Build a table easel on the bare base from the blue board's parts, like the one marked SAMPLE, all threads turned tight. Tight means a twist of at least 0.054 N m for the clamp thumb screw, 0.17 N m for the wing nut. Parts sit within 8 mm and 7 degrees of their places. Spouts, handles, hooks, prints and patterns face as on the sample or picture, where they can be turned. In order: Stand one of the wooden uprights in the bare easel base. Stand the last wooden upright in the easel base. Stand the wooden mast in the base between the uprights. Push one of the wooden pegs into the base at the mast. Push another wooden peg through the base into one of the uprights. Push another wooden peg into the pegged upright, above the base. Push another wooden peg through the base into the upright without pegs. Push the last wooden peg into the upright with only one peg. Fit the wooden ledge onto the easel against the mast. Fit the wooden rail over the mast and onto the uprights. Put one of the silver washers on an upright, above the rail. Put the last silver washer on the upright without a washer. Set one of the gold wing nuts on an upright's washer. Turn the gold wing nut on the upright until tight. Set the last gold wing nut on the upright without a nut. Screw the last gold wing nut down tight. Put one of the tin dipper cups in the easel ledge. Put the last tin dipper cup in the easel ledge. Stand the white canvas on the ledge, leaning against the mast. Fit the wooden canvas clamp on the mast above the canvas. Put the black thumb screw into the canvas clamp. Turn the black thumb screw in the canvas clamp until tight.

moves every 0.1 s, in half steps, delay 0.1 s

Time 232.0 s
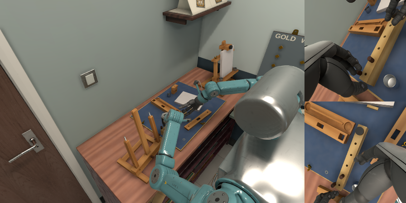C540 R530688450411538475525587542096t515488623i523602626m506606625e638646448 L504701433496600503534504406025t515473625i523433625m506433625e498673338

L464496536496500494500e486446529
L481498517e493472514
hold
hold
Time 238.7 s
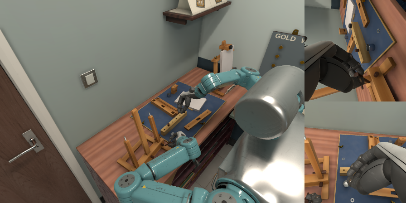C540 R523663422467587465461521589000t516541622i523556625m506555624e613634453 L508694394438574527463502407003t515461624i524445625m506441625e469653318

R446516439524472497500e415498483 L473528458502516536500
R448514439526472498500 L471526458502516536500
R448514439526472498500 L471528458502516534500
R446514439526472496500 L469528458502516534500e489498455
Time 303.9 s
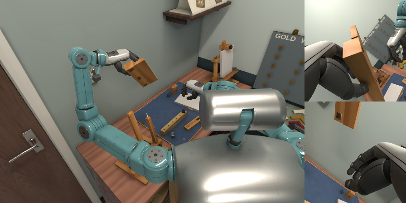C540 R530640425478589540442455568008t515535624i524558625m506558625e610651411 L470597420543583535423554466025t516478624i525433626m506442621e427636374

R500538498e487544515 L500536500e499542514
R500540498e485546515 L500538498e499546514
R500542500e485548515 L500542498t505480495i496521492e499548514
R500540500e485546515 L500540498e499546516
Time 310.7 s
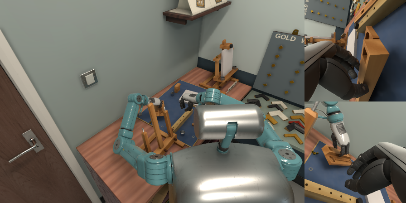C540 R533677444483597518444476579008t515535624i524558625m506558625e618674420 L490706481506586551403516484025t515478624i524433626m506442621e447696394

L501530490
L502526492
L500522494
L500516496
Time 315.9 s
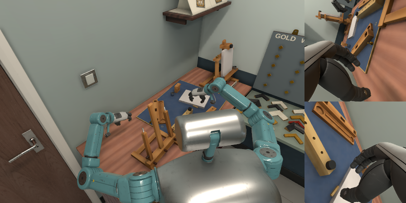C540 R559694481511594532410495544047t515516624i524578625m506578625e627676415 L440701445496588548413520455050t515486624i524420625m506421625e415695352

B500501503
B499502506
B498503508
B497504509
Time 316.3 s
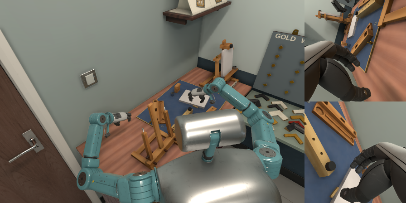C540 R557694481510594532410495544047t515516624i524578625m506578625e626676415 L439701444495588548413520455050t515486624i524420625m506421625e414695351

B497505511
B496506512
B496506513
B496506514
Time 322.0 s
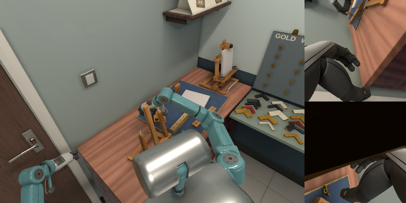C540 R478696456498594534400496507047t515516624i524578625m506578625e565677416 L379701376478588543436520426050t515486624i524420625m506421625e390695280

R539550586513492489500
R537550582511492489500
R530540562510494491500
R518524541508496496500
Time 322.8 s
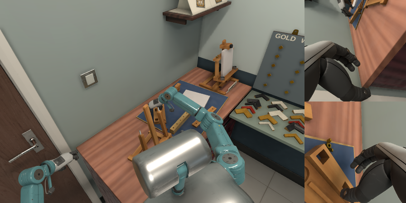C540 R489709478504590544400504499047t515516624i524578625m506578625e564679415 L379701376478588542436520426050t515486624i524420625m506421625e390695280

R500502502
R500510506
R501520510
R501528512500498500500
R501530514
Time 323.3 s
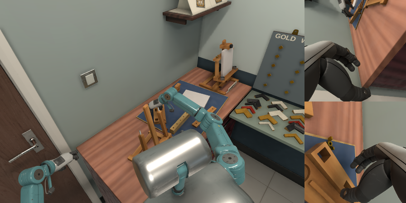C540 R489711480504590544400505499047t515516624i524578625m506578625e563680415 L379701376478588542436520426050t515486624i524420625m506421625e390695280

R501528512
R501522510
R500514508
R500508506
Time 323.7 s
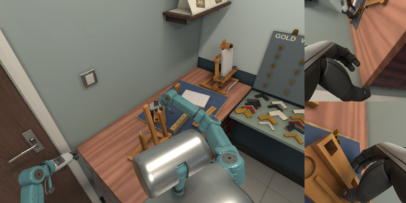C540 R489717482503590544400505498047t515516624i524578625m506578625e561682415 L379701376478588542436520426050t515486624i524420625m506421625e390695280

hold
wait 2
R500502500
Rt500506500i500495500m500495500
hold
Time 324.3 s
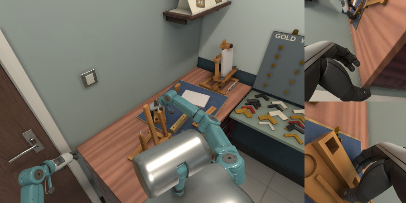C540 R489717483503590544400505498047t515516624i524578625m506578625e561682415 L379701376478588542436520426050t515486624i524420625m506421625e390695280

Rm500495500
Rt501505500i500496500m500495500
Ri500496500m500495500
Rt501504500m500495500
Rt501505500i500496500m500500499
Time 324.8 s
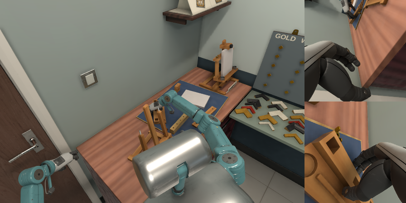C540 R489717483503590544400505498036t514521624i524571625m506571626e561682415 L379701376478588542436520426050t515486624i524420625m506421625e390695280

Rt501506499i500499500m500497499
Rt502516497i499495499m500493498
Rt503525493i498490497m500488496
Rt504526492i498488497m500487495
Rt504526492i499487497m499486495
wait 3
R500494500
R500484500
R500466502500500500500t503522494i498489497m500487496
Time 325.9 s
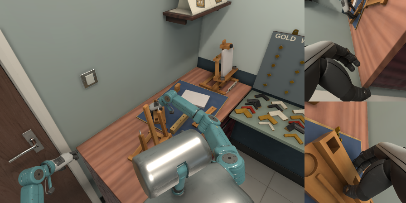C540 R489717483504590544400505498031t514524624i524570625m506570625e561682415 L379701376478588542436520426050t515486624i524420625m506421625e390695280

R500450500t502524493i498488497
R498442498t501526492i498487497m500487495
R498444500
R500458500t500526492
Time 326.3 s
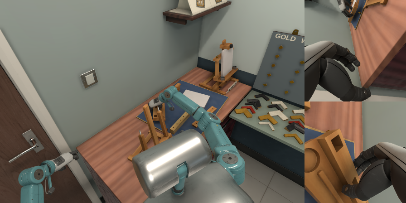C540 R489709483503590544400505498032t516523624i524570625m507569625e560678416 L379701376478588542436520426050t515486624i524420625m506421625e390695280

R500474500
R500486500 L500500500
hold
hold
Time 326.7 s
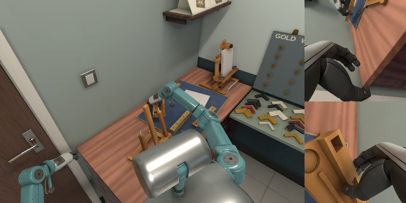C540 R489703483503590544400505498031t516523624i524570625m507569625e559675416 L379701376478588542436520426050t515486624i524420625m506421625e390695280

hold
R500494498e502490500 L500496500
R500482498e502476496 L500482498e502484500
R502464498e498462492 L502466498e506468500
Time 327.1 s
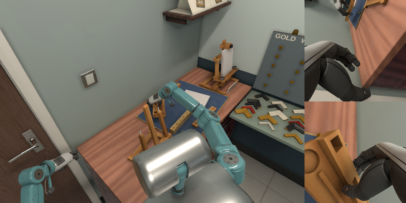C540 R489703483503590544400505498031t516523624i524570625m507569625e560674416 L379701376478588542436520426050t515486624i524420625m506421625e390695280

R502450496502500500500e491450487 L502454498e508456500
R500442496t499526492e489442485 L502446498e508450502
R500442500e487440485 L500446498e508450504
R500450500e485444487 L500454500500500500500e508454502
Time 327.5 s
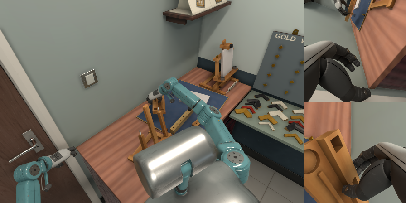C540 R489693483503590544400504498031t515523624i524570625m507569625e558664414 L379691376478588543436520426050t515486624i524420625m506421625e391686280

R500456500e487448485 L500458500e508456500
R500460498e487450485 L500460500e508456500
R500460500e485450485 L500460500e510456499
R500462500e483448485 L500462500e510458499
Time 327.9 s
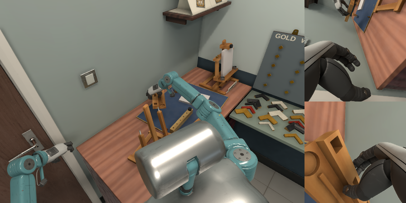C540 R490683483503590544400505498031t514523624i524570625m507569625e555653411 L379682376478588543436520426050t515486624i524420625m506421625e393676280

R500458500e481446483 L500462500e510456501
R498456500e479442483 L500460500e508454502
R498460500e477442483 L500462500e508456502
R498472500e473444482 L500472500e510460499
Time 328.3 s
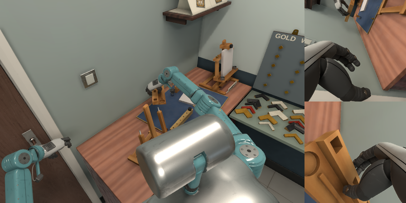C540 R489675483503590544400505498031t514523624i524570625m507569625e551641407 L379673376478588543436520426050t515486624i524420625m506421625e395666281

R500486500e475458483 L498486502e508472500
R500496500e484482493 L498498500498500500500e504488500
R500502500500500498500e494498500
hold
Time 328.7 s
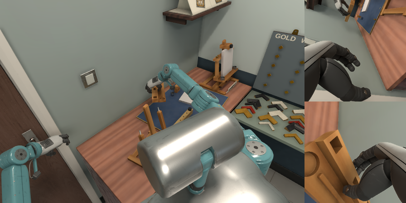C540 R489671483503590544400505498031t514523624i524570625m507570625e547633404 L379669376478588542436520426050t515486624i524420625m506421625e397660281

R500492500
hold
R500488496500502500500 L502490498
R497478488 L506478500500502502500
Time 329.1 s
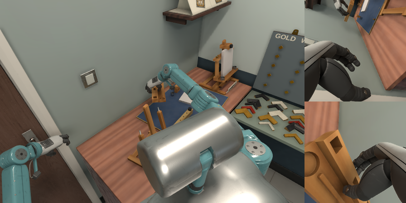C540 R489671483504590544400505498031t514523624i524570625m507570625e546633404 L379670376478588542436519426050t515486624i524420625m506421625e396661281

R496454472500502500500 L512452497500504504500
R495428456500504498500 L518424493500506508500
R493410444502506498500 L521404491503510510500
R490402438502506498500 L523396491501510510500
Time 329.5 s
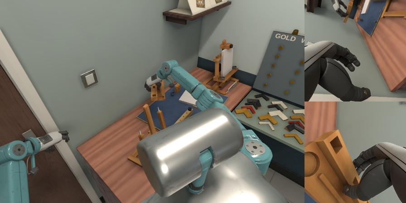C540 R489663478505590544400506500031t514523624i524570625m507570625e553633406 L381660376477587543433517428050t515486624i524420625m506421625e395657282

R490400438500506498500e520462501 L523392491500510508500
R490398438500506498500e508452500 L526392492501510510500
R492400438500506498500e498450498 L525392490501512510500
R490400436500506498500e494450492 L525392490501512510500
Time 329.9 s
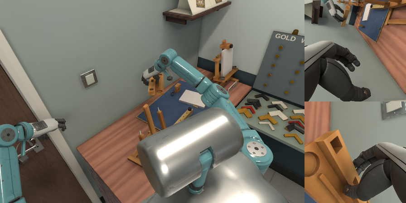C540 R487642465508589544400507505031t514523624i524570625m507570625e558626407 L386638374474585545427513433050t515486624i524420625m506421625e393646288

R490400438500506498500e487444489 L523392491501510510500
R490400438500504498500 L524392493501510510500
R490406436500506496500 L527400490502510508500
R488416433500508496500 L531414490504508506500
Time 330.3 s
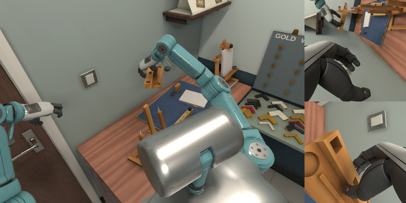C540 R485621452511589544401508509031t514523624i524570625m507570625e555615405 L391615372471583548421507439050t515486624i524420625m506421625e394630295

R485444425500514494500 L537446490512506501500
R483486413497520488500 L549488489520502495500
R478522405495524484500 L557526489527500486500
R474540401495526484500e475492489 L561546488531498482500
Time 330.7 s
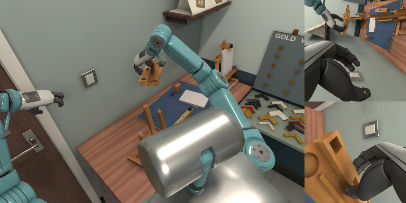C540 R482610436520589541403513519031t513523624i524570625m507570625e550607401 L400603370472578556418511443050t515486624i524420625m506421625e395626297

R476550403499530488500e481478487 L567554488533498480500
R480556407503532490500e489472485 L571558486533498480500
R485554423506530492500e487470483 L569558486533498480500
R489544445506522494500e485472483 L569558488533500482500
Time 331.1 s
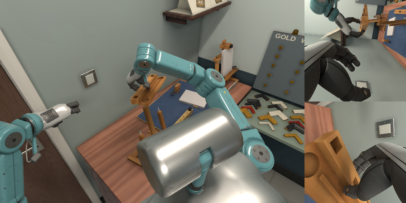C540 R478621415537586535410522539031t513524624i524570625m507570625e546604399 L414613368481566572423535447050t515486624i524420625m506421625e393648287

R492526468504514498500e491482488 L570558490533500482500
R497510488t502525492m499486495e498490494 L572560490531498480500
L572560490531498480500
L572560490533498482500
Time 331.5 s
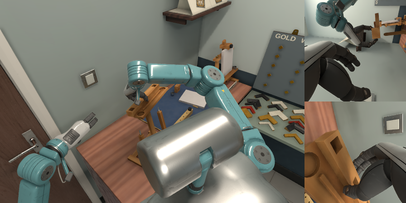C540 R477627407543584533416523549031t514524624i524570625m507570625e544600397 L429625366488549586430557457050t515486624i524420625m506421625e401671277

L554548491525500484500
L526524494513500491500
L506506500
hold
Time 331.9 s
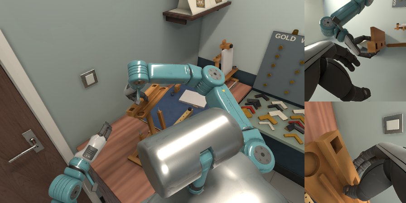C540 R477627407542584533416523549031t514523624i524570625m506570625e544599396 L440633365491534594437571468050t515486624i524420625m506421625e416689270

hold
hold
R500502498
R498506498500502500500e504494498
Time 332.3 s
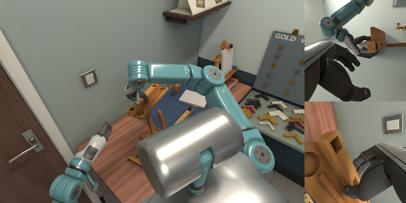C540 R477627407542584533416523549031t514523624i524570625m506570625e544600397 L440633365491534594437571468050t515486624i524420625m506421625e416689271

R498512496502504500500e504490496
R498516494504504502500e502490496
R498520494
R498520496502502502500
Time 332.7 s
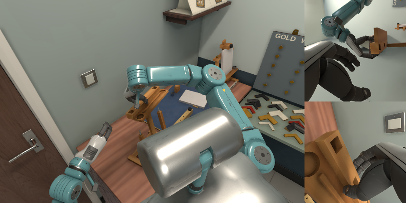C540 R476630407542584534417521552031t514523624i524570625m506570625e545598396 L440633365491534594437571468050t515486624i524420625m506421625e416689271

R500522498
R504522498
R508530498
R510542497
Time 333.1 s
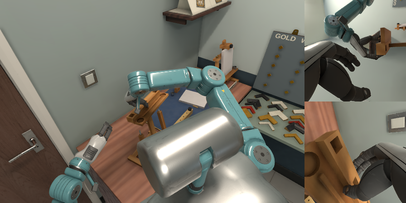C540 R477636406542584534417520552031t514523624i524570625m506570625e545600397 L440633365491534594437571468050t515486624i524420625m506421625e416689271

R510550497498498500500
R510554497498496500500
R512552497
R510550495500498498500e511518509
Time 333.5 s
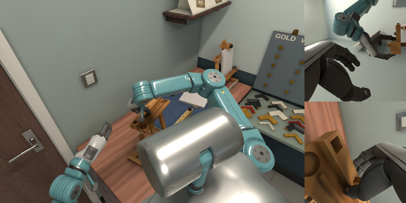C540 R479647406541585534416521551031t514523624i524570625m506570625e548606400 L440633365491534594437571468050t515486624i524420625m506421625e416689271

R508542496500498498500
R506532496
R504522498
R502514498
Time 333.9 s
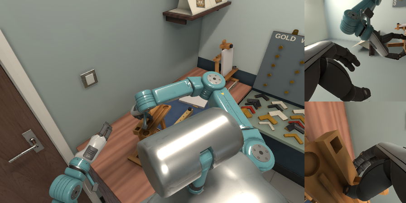C540 R480655405541584534416521550031t514523624i524570625m506570625e549609402 L440633365491534594437571468050t515486624i524420625m506421625e416689270

R500510494
R497510490
R498508492
R498506496
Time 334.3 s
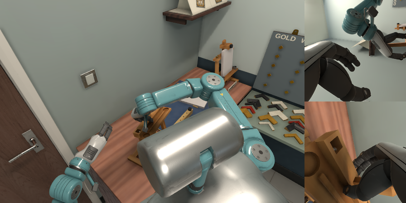C540 R480658404541584534416521550031t514523624i524570625m506570625e549611402 L440633365491534594437571468050t515486624i524420625m506421625e416689270

R500508498
R502508498
R504506502500500500500
R504504506
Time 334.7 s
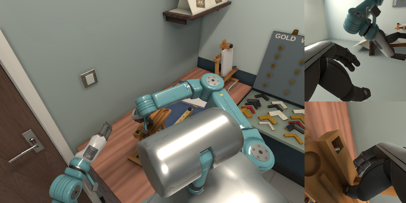C540 R480659404541584534416521550031t514523624i523570625m506570625e549612402 L440633365491534594437571468050t515486624i524420625m506421625e416689270

R507502510
R509502512
hold
hold
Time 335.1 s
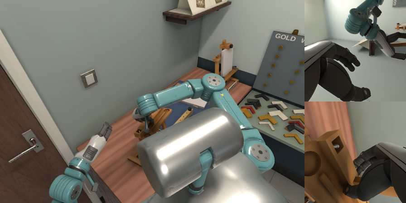C540 R482660405541584534416521550031t514523624i524570625m506570625e550612403 L440633365491534594437571468050t515486624i524420625m506421625e416689270

hold
hold
hold
R500500500
R500504498
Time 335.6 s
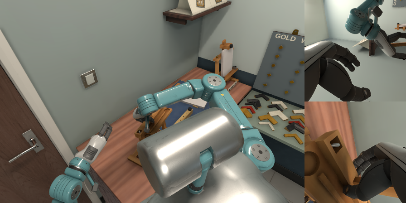C540 R482660406541584534416521550031t514523624i524570625m506570625e550613403 L440633365491534594437571468050t515486624i524420625m506421625e416689270

R502512498498498500500
R502518498
R504530496
R506540494
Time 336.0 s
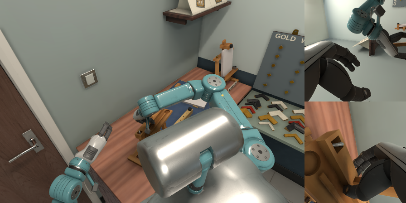C540 R482663405541585534415521549031t514523624i524570625m506570625e551614404 L440633365491534594437571468050t515486624i524420625m506421625e416689270

R508550494
R510556493500502500500e504524506
R510558493e500524504
R510558491500502500500e500528504
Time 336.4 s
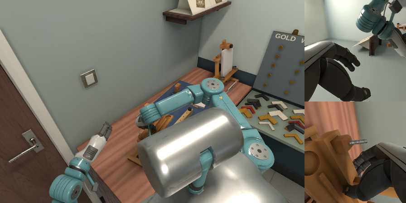C540 R484673404541585534416521549031t514523624i524570625m506570625e551619405 L440633365491534594437571468050t515486624i524420625m506421625e416689270

R510560491500502500500e500530504
R510560491500502500500e498530502
R510558491500502500500
R508554492500502500500
